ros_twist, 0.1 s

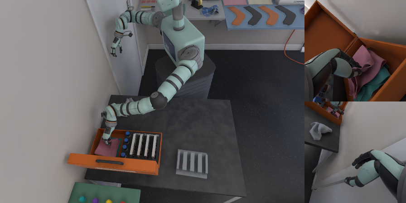R 425 -180 221, 0 0 -100, 88 47 0, 36, tips 13 15 104, 18 64 105, 4 64 105. L 660 370 45, 13 16 -98, -59 -78 -21, 0, tips 12 -33 105, 19 -42 105, 3 -41 106. Base. Camera 487 882 1010, -14 -58 -80, -94 34 -8

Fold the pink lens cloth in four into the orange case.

right_twist: {linear: {x: 0.000, y: 0.000, z: 0.000}, angular: {x: 0.00, y: 0.00, z: 0.00}}
right_gripper: {position: 0.036}
right_thumb: {thumb_x: 0.000, thumb_y: 0.000, thumb_z: 0.000}
right_index: {index_x: 0.000, index_y: 0.000, index_z: 0.000}
right_middle: {middle_x: 0.000, middle_y: 0.000, middle_z: 0.000}
left_twist: {linear: {x: 0.000, y: 0.000, z: 0.000}, angular: {x: 0.00, y: 0.00, z: 0.00}}
left_gripper: {position: 0.019}
left_thumb: {thumb_x: -0.004, thumb_y: 0.064, thumb_z: 0.007}
left_index: {index_x: 0.003, index_y: -0.057, index_z: 0.006}
left_middle: {middle_x: 0.003, middle_y: -0.028, middle_z: 0.002}
cmd_vel: {linear: {x: 0.000, y: 0.000}, angular: {z: 0.00}}
